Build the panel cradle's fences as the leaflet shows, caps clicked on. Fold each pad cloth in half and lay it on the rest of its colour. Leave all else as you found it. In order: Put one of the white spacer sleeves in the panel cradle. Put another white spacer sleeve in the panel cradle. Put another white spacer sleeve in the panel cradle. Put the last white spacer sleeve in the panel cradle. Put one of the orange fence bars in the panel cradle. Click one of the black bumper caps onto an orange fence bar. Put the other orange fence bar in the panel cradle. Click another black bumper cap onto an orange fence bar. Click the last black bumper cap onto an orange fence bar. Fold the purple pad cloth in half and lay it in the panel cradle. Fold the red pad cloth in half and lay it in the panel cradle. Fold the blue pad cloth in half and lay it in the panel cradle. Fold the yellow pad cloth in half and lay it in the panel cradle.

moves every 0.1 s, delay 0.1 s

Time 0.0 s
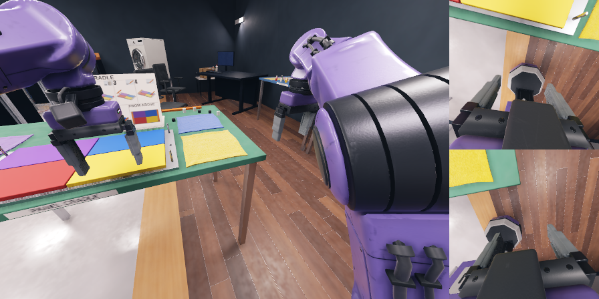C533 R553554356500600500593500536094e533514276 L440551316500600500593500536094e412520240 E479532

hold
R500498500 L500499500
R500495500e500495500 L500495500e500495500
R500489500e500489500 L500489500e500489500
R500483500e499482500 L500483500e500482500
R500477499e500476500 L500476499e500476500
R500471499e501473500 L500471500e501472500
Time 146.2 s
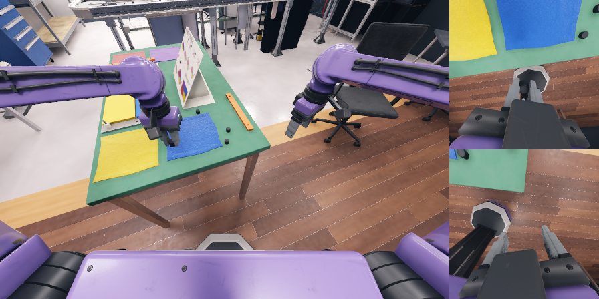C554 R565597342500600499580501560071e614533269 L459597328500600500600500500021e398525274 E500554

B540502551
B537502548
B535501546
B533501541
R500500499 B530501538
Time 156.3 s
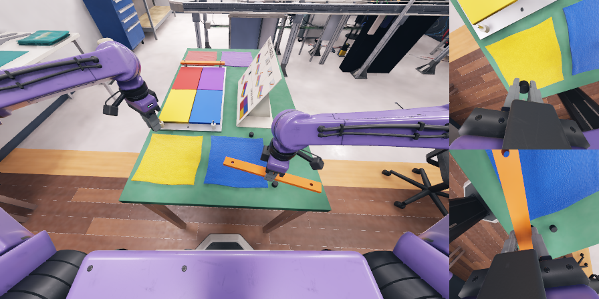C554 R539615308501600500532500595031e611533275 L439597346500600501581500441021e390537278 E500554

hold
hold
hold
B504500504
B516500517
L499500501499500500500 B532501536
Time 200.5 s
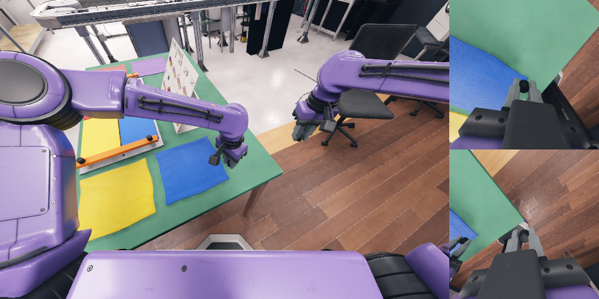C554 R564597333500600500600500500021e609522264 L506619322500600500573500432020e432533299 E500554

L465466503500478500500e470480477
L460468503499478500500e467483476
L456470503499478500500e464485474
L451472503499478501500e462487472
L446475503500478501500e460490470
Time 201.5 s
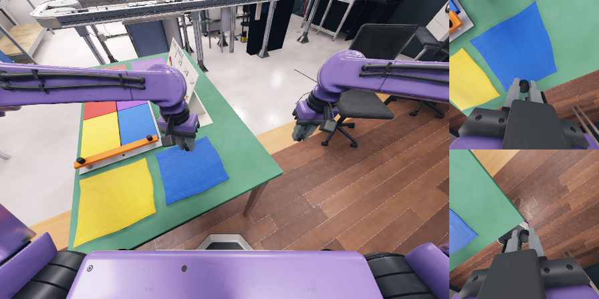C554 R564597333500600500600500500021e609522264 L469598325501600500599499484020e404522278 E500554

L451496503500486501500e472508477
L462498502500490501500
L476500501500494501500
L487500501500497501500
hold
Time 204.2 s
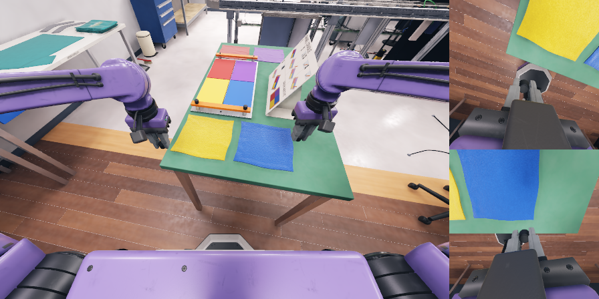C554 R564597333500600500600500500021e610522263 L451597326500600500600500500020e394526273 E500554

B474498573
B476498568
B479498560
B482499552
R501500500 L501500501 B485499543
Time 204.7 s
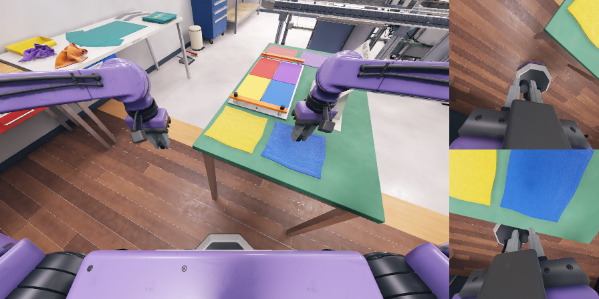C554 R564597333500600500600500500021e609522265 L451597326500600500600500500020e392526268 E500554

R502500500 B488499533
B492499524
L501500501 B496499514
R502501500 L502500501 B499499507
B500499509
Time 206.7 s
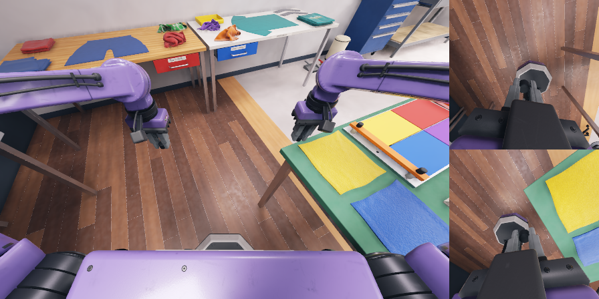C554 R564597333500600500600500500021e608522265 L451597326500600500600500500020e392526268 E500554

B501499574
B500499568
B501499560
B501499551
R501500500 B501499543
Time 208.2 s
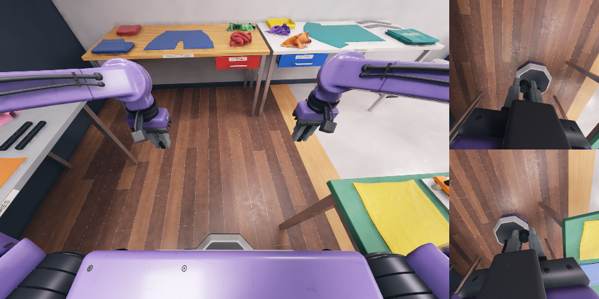C554 R564597333500600501600500500021e609522262 L451597326500600500600500500020e392526267 E500554

B559501511
B565501508
B569501507
B572502507
B574502506
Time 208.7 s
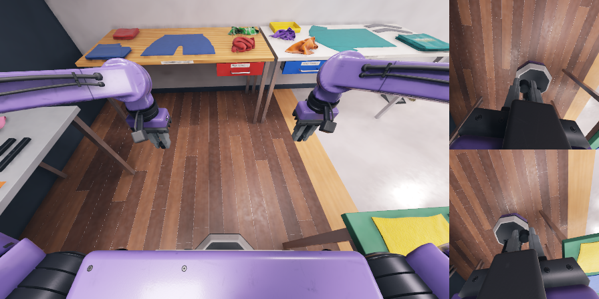C554 R564597333500600500600500500021e609522261 L451597326500600500600500500020e392526265 E500554

R499500500 B575502504
B575502502
B573502502
B571502500
B567502498
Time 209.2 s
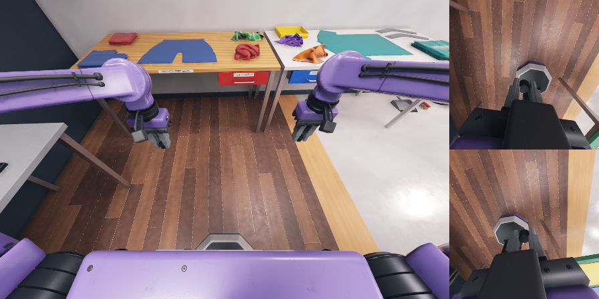C554 R564597333500600500600500500021e609522264 L451597326500600500600500500020e392526268 E500554

B561502497
B555501497
B548501496
B540501497
B531501498
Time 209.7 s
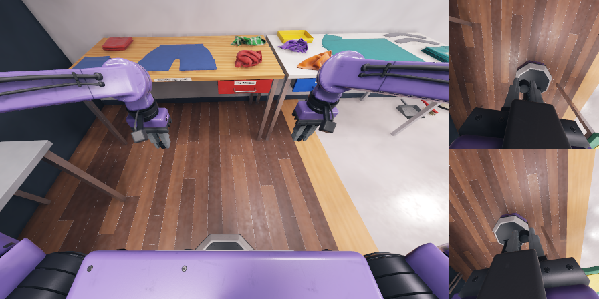C555 R564597333500600500600500500021e609522262 L452597326500600500600500500020e392526266 E500554

B522501498
B512501497
B505501497
B505501495
B510501489
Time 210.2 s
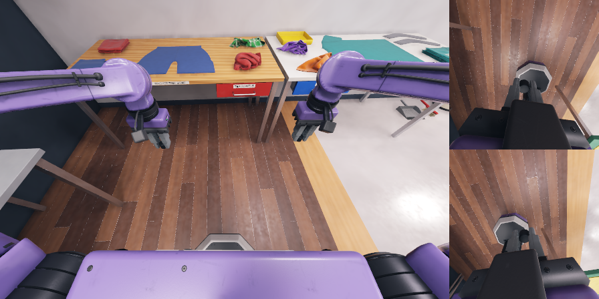C554 R564597333500600500600500500021e608522264 L452597326500600500600500500020e392526268 E500554

B517501480
B524500470
R502501502 B531500461
B536499452
B541499445
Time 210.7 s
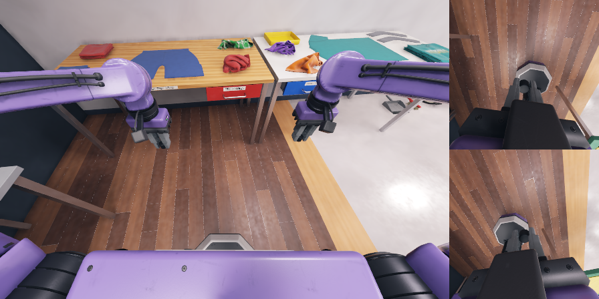C554 R564597333500600500600500500021e609522265 L452597326500600500600500500020e393526269 E500554

L501500501 B547498438
R501501500 B552497432
B557496425
L502500502 B561495421
B565495419
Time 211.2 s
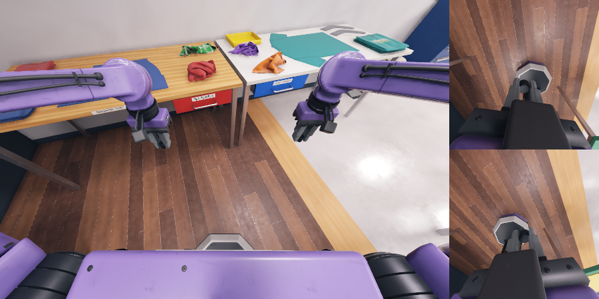C554 R565597333500600500600500500021e608522264 L452597326500600500600500500020e392526263 E500554

R501500500500501500500 B567494416
R501500500 L501500500 B570493413
B573493410
B575493411
B576493411
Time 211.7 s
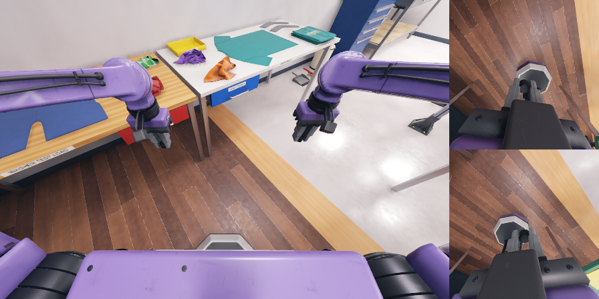C554 R565597333501600501600499500021e608522264 L452597326500600500600500500020e392525262 E500554

B576492410
B576492411
B576492413
B575493416
B573493418
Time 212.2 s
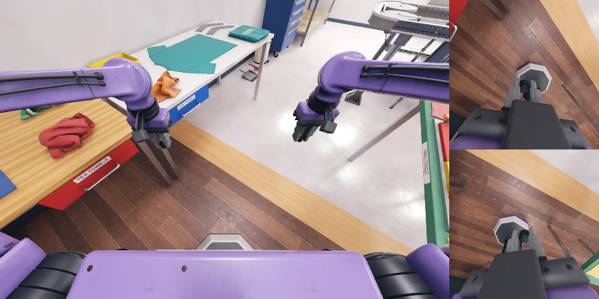C554 R565597333500600500600500500021e608522263 L452597326500600500600500500020e392525261 E500554

B570493419
B568494422
B564494427
B561495431
B557495435
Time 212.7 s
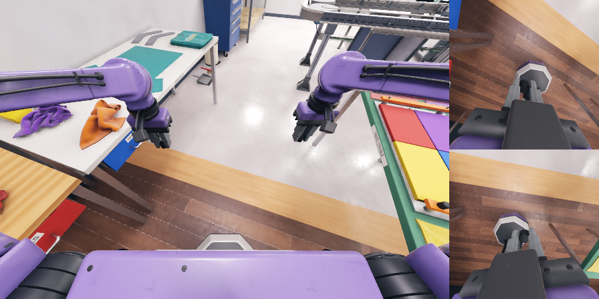C554 R565597333500600500600500500021e609522264 L452597326500600500600500500020e393525268 E500554

B552496442
B547496448
R500499499 L500499498 B542497456
B536498463
B530498471
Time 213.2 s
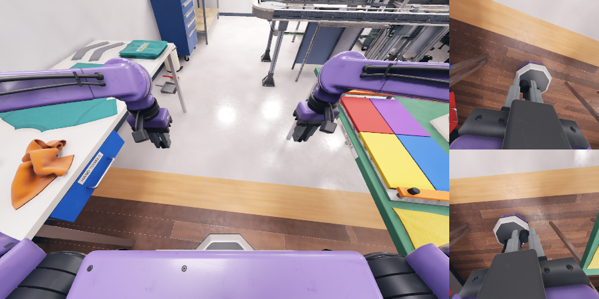C554 R564597333500600500600500500021e608522263 L452597326500600500600500500020e392525265 E500554

R499499499 B524498477
R499499499500499500500 L499499498 B518499485
B512499493
R498499499 B506499497
B504499499
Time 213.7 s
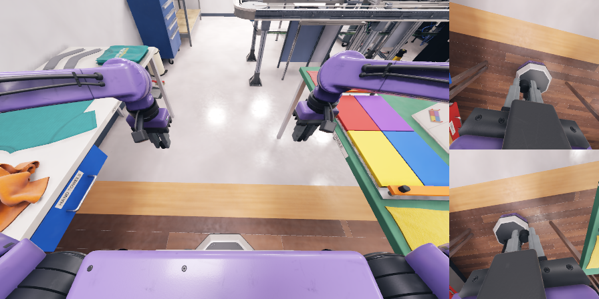C554 R564597333500600500600500500021e608522264 L451597326500600500600500500020e392525268 E500554

B507499499
B515499499
B523499501
B530499505
B536500509
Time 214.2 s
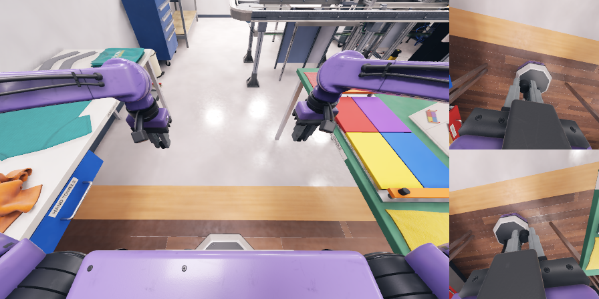C554 R564597333500600501600500500021e608522264 L451597326500600500600500500020e392526267 E500554

B543500511
B549501511
B554501510
B559501509
B564502507
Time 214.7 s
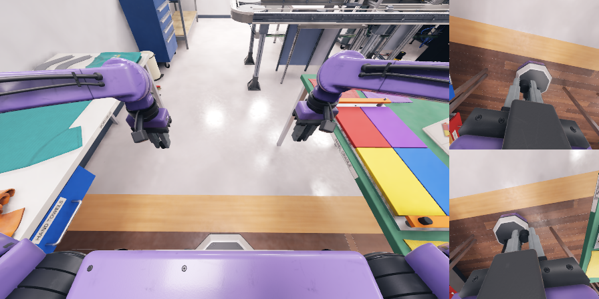C554 R564597333500600500600500500021e608522262 L452597326500600500600500500020e392526266 E500554

B568502507
B571502505
B574502502
B576502502
B578502501
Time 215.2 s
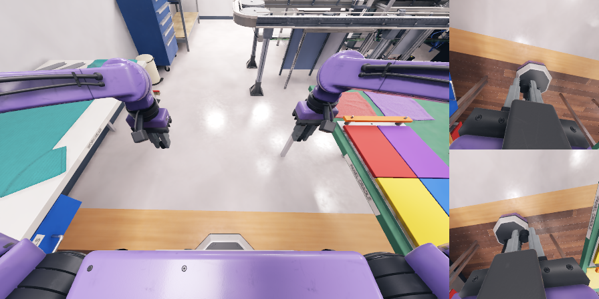C554 R564597333500600500600500500021e609522265 L452597326500600500600500500020e393526269 E500554

B578502499
B578501498
B577501497
B576501497
B574501498
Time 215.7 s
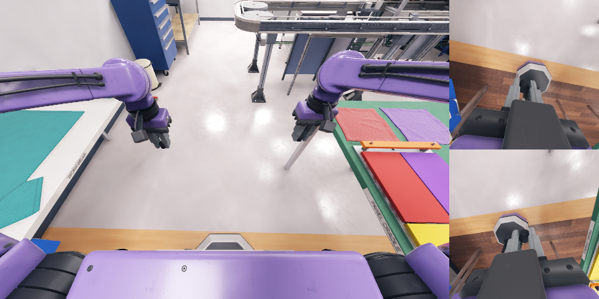C554 R564597333500600500600500500021e608522260 L452597326500600500600500500020e392526265 E500554

B571501497
B567501497
B563501497
B559500497
B554500497
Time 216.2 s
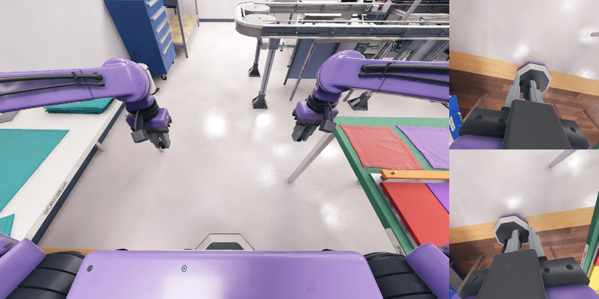C554 R564597333500600500600500500021e608522261 L452597326500600500600500500020e392526265 E500554

B548500499
B542501500
B535501500
B529500499
B522500497
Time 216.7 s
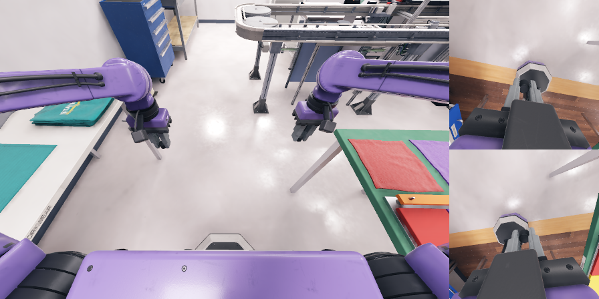C555 R564597333500600500600500500021e608522263 L452597326500600500600500500020e393525267 E500554

B515500498
B507500500
B503500499
B503500495
B506500487
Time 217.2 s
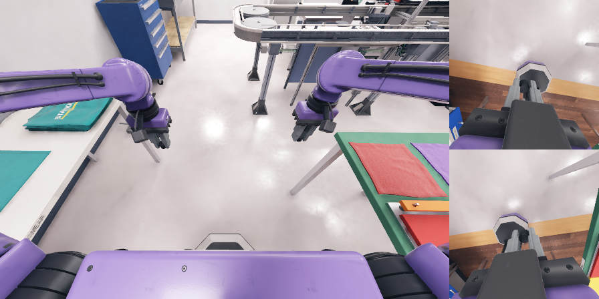C554 R564597333500600500600500500021e608522265 L452597326500600500600500500020e392526268 E500554

B510500478
B513500470
R502501501 B516500463
L501500500 B519500456
R501500499 B522499449
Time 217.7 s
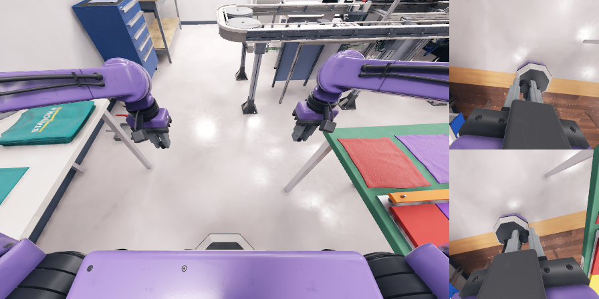C554 R564597333500600500600500500021e608522265 L452597326500600500600500500020e392526266 E500554

B525499442
B528499435
L501500501 B530498430
R501500500 B532498424
B533498420
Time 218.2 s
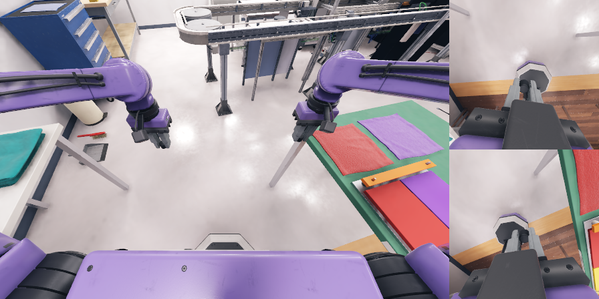C554 R564597333501600500600499500021e608522266 L452597326500600500600500500020e392525264 E500554

R502500499500501500500 B535497418
L501500500 B537497412
B539496411
B539496410
B540496409
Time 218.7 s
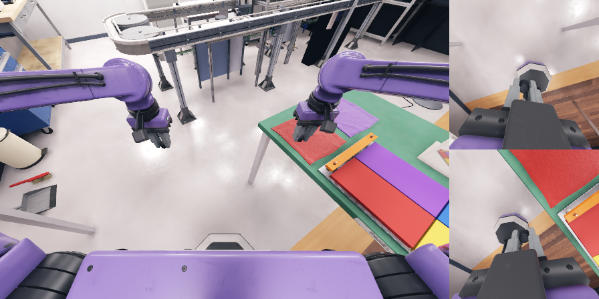C554 R565597333501600500600499500021e608522266 L452597326500600500600500500020e392525263 E500554

B540496409
B541496409
B540496409
B540496412
B539496413
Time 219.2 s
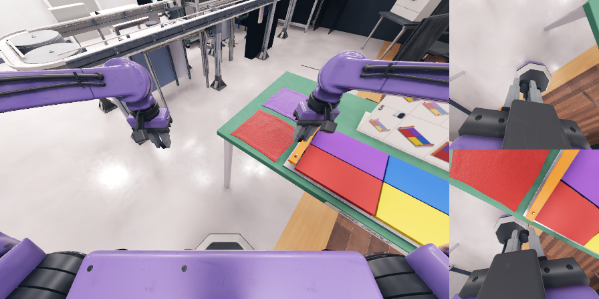C554 R565597333500600500600500500021e607522265 L452597326500600500600500500020e392525263 E500554

B538496416
B536496419
B535497423
B534497427
B532497431
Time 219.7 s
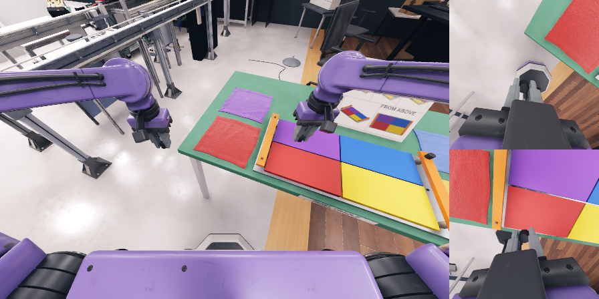C554 R565597333500600500600500500021e608522265 L452597326500600500600500500020e392525264 E500554

B529497434
R500500500 B527497441
B524498447
L499499499 B522498453
B519498459
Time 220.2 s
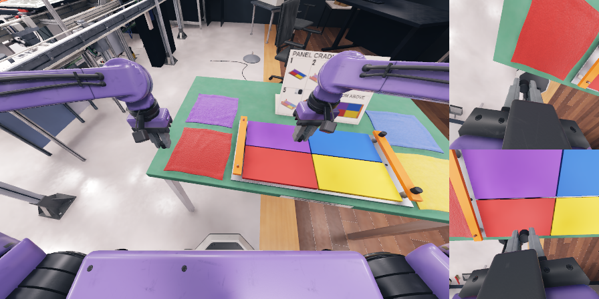C554 R564597333500600500600500500021e608522264 L452597326500600500600500500020e392525266 E500554

B516498464
B512498472
R499499499 B509499478
B506499485
R498499500500499500500 L498500499 B503499492
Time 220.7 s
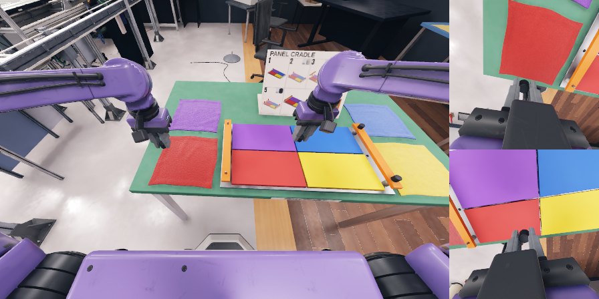C554 R564597333500600500600500500021e608522264 L452597326500600500600500500020e392525268 E500554

hold
L499500499
hold
hold
hold
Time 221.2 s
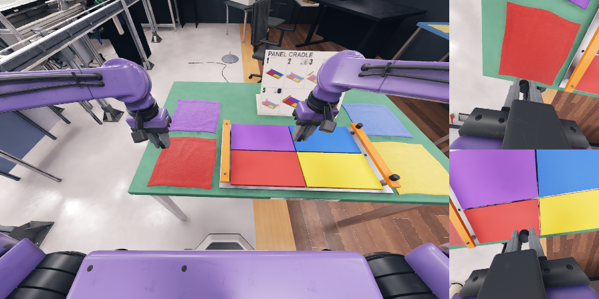C554 R564597333500600500600500500021e608522265 L451597326500600500600500500020e392526268 E500554

hold
hold
B500500500
B506500499
B520500496
B535500494
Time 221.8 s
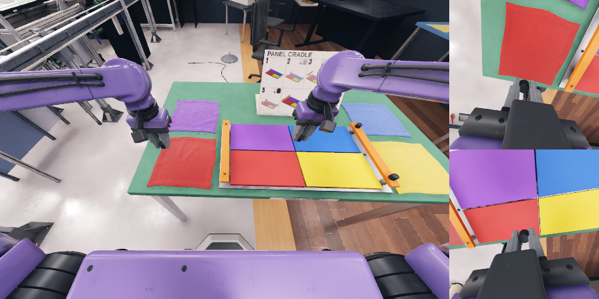C554 R564597333500600500600500500021e608522265 L452597326500600500600500500020e393526269 E500554

B543500498
B541501500
B528501501
hold
hold
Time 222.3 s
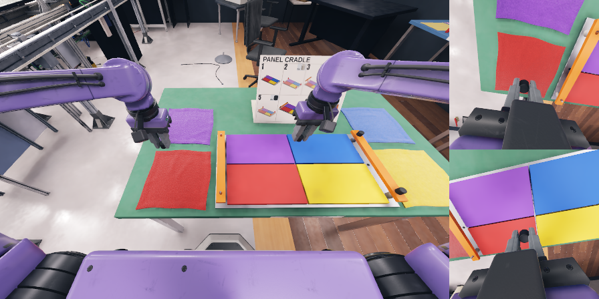C555 R564598332500600499600500500021e608522262 L451598325500600499600500500020e392525266 E500554

hold
hold
hold
hold
hold
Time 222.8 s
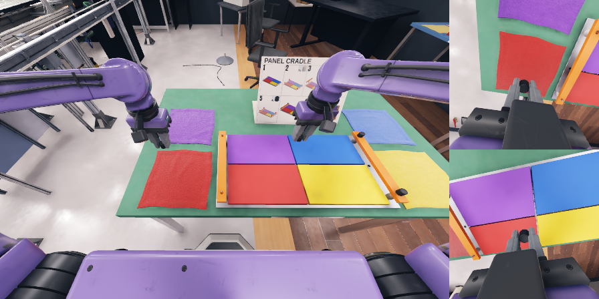C554 R564597333500600500600500500021e608522264 L451597326500600500600500500020e392526268 E500554

hold
hold
hold
hold
hold
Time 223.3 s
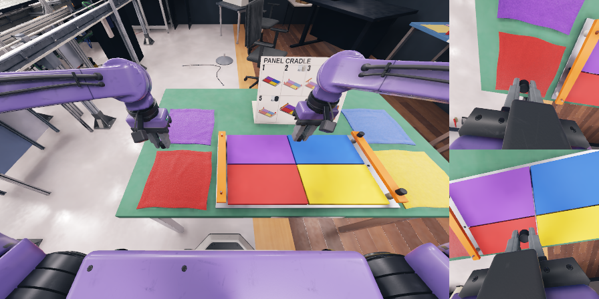C554 R564597333500600500600500500021e608522264 L451597326500600500600500500020e392526268 E500554

hold
R494501502500499500500 L504501497500501500500 B500500500
R487503506500498500500 L509503494500503500500
R476506510500496500500 L517506489500506500500
R467508514500494500500 L524508485500508500500
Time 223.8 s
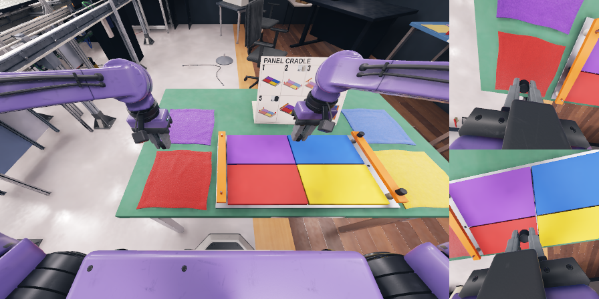C554 R563597334500600500600500501021e607522266 L452597325500600500600500499020e393525269 E500554

R457511519500492500500 L531511480500511500500
R449513522500490500500e466502538 L538513476500513500500e515495513
R443515525501489501500e462506541 L542515474500515500500
R439516526501488501500e459509541 L544515473500515499500
R438516527501489501500e456511540 L544515472500515499500
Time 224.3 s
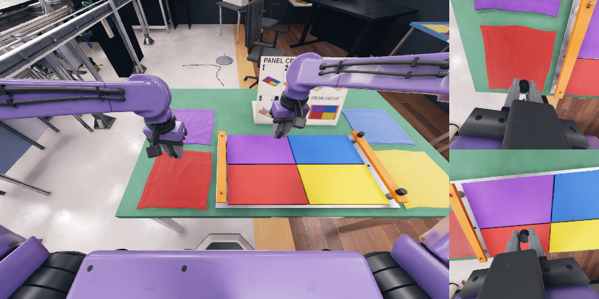C554 R550601340501600499600499510021e596521278 L462601319500600500599501487020e398523272 E500554

R438516526500489501500e453514538 L544515471499515499500
R438516526500489501500e452518536 L544515471499515499500
R438516526501488501500e450521533 L544516472500515499500
R438516527501488501500e449524531 L545515472500515499500
R439515526501488501500e449527527 L544515473500515500500
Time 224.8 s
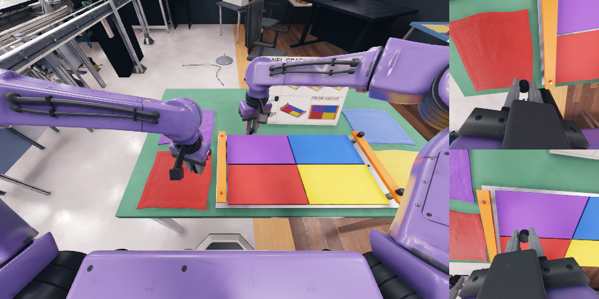C554 R524607351501600499597499526021e578526292 L481607307500600500594500466020e408521279 E500554

R444513524501490501500e452528523 L540514474500514500500
R451512521501491501500 L535512478500512500500
R462510517501493500500 L528509482500510499500
R471507512501494500500 L522506487500508499500
R482504508 L514504491
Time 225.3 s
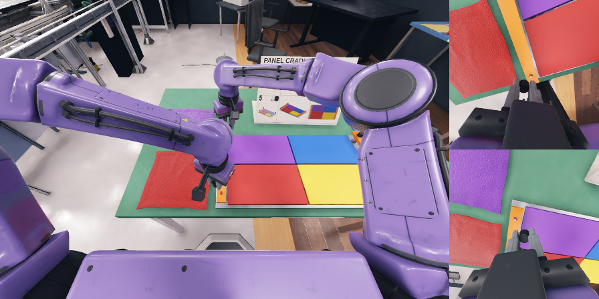C554 R505612359500600500593500538021e560536301 L495612299499600501587501451020e422519285 E500554

R490502504
hold
hold
hold
R499507500 L499508500499500500500
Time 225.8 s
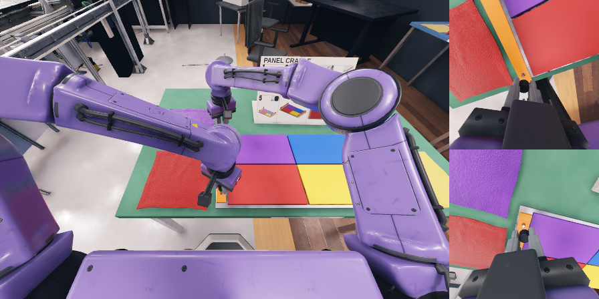C554 R499614362500600500591500542021e555539302 L499613296500600500584500446020e425519286 E500554

R497515500499500501500 L499516500
R497523501 L499523500
R498524501 L500524501
R499518501 L500518500e506506509
R500510500 Le503505506
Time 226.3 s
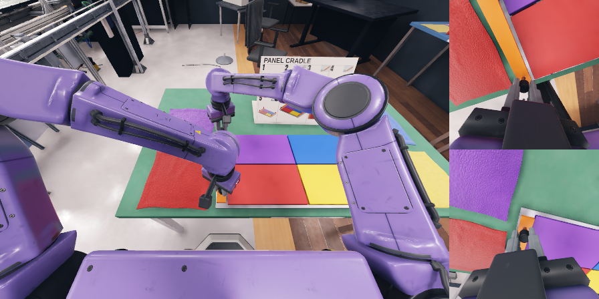C554 R498619362500600499591501542021e554542303 L499619296500600500584500446020e427521288 E500554

hold
hold
L500500500
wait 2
R501500499 L499500500
L499501500
R502501499 L499501501
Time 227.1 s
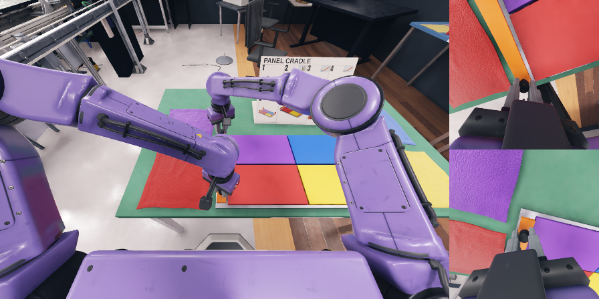C554 R498622362499600499591501542021e554543304 L499622296500600500584500446020e428522290 E500554

L499501501
R501501499
hold
hold
hold
hold
